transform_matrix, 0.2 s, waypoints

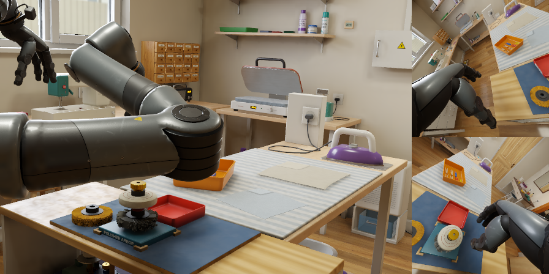R 563 -257 1091, -2 0 -100, 85 -52 -2, 41, tips 17 18 123, 26 75 124, 6 76 124, -13 40 66. L 616 75 1193, 0 0 -100, -100 0 0, 96, tips 17 13 122, 29 -106 123, 6 -107 125, -18 -107 121. Camera -351 -668 1291, 94 29 -19, 30 -95 4
right matrix: 0.519 0.854 -0.017 0.563 0.854 -0.519 0.004 -0.257 -0.005 -0.017 -1.000 1.091; gripper: 0.041; thumb: 0.017 0.018 0.123; index: 0.026 0.075 0.124; middle: 0.006 0.076 0.124; ring: -0.013 0.040 0.066
left matrix: 0.001 -1.000 0.000 0.616 -1.000 -0.001 0.000 0.075 0.000 0.000 -1.000 1.193; gripper: 0.096; thumb: 0.017 0.013 0.122; index: 0.029 -0.106 0.123; middle: 0.006 -0.107 0.125; ring: -0.018 -0.107 0.121

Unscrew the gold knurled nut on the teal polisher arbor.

right matrix: 0.631 0.776 -0.013 0.576 0.776 -0.631 0.001 -0.239 -0.007 -0.011 -1.000 1.070; gripper: 0.036; thumb: 0.018 0.020 0.123
left matrix: 0.000 -1.000 -0.001 0.616 -1.000 0.000 -0.001 0.074 0.001 0.001 -1.000 1.193
